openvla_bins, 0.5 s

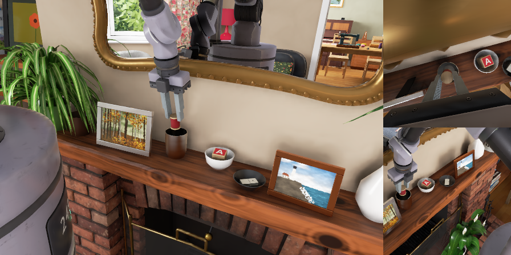R -53 -39 880, 8 81 58, 88 22 -43, 31. Camera 455, 4 -92 -39

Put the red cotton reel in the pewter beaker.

129 155 143 128 128 128 53
